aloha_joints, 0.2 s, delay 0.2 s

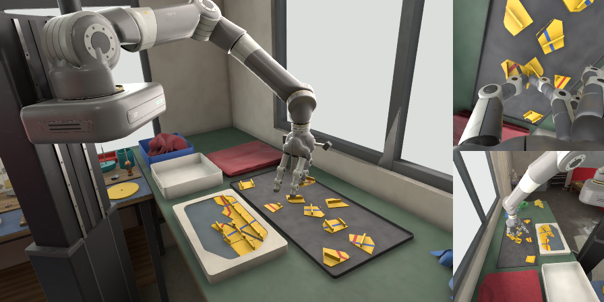R joints -68 78 -45 87 -94 -54 -52, 529 349 88, 1 1 -100, -52 -85 -1, 0, tips 0 -12 175, 30 105 171, 0 8 178, -30 105 171. Torso joints 991. Base. Camera 470 -570 560, -20 91 -36, 98 18 -8
[-1.183, 1.369, -0.778, 1.524, -1.636, -0.941, -0.907, 0.00, 0.000, -0.012, 0.175, 0.030, 0.105, 0.171, 0.000, 0.008, 0.178, -0.030, 0.105, 0.171, 0.991, 0.000, 0.000, 0.000]

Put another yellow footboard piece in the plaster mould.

[-1.298, 1.242, -0.718, 1.941, -1.432, -0.788, -1.133, 0.00, 0.000, 0.003, 0.168, 0.030, 0.094, 0.176, 0.000, -0.017, 0.165, -0.030, 0.099, 0.175, 0.992, 0.000, 0.000, 0.000]
